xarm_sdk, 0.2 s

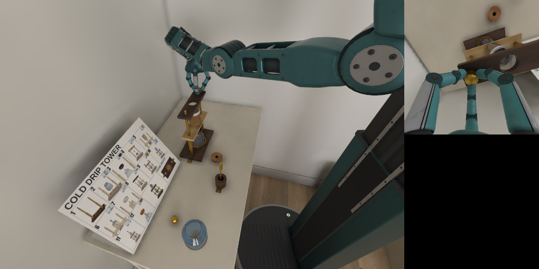R 443 -446 1014, 0 1 -100, 89 45 0, 23, tips 0 -21 152, 16 9 152, -18 10 152. Base. Camera 351 324 1474, 9 -71 -70, -100 -5 -7
arm.set_servo_cartesian([442.8, -445.6, 1014.4, 179.9, -0.3, 117.0])
arm.set_gripper_position(134)
arm.move_thumb(0.0, -20.7, 151.7)
arm.move_index(16.4, 9.5, 152.0)
arm.move_middle(-17.6, 10.2, 152.1)
base.move(0.0, 0.0, 0.0)

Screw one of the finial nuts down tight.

arm.set_servo_cartesian([441.9, -446.1, 1014.1, 179.8, -0.2, 129.8])
arm.set_gripper_position(148)
arm.move_thumb(0.0, -22.6, 151.7)
arm.move_index(16.8, 9.6, 151.8)
arm.move_middle(-19.1, 11.1, 152.0)
